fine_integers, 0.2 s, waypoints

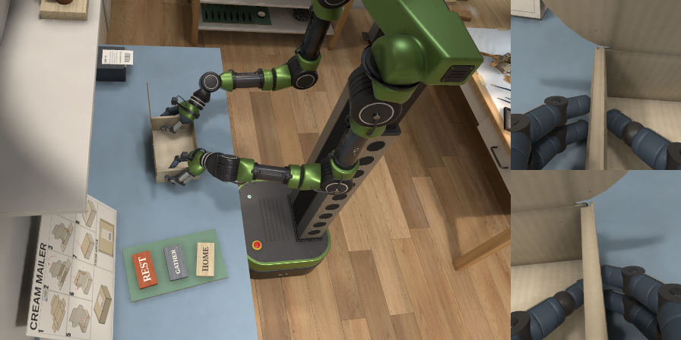R 575 -128 28, 75 2 -66, 4 -100 1, 4, tips 0 -11 143, 12 10 145, -12 10 145. L 562 96 41, 78 3 -62, 4 -100 0, 9, tips 0 15 144, 12 -11 144, -12 -11 144. Base. Camera 587 846 1313, -21 -50 -84, -98 14 17
57501,-12766,2830,-28564,-651,-12938,366,0,-1062,14321,1151,1016,14482,-1152,1012,14477,56180,9612,4129,-28148,-603,-13578,942,0,1527,14385,1152,-1130,14395,-1151,-1121,14402,0,0,0

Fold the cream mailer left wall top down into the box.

57478,-12738,2236,-28253,-690,-13458,48,0,750,13325,1152,-354,13836,-1151,-447,13832,56270,9698,2501,-27983,-804,-13592,0,0,219,13833,1152,-130,14044,-1152,-373,14155,2,-7,0
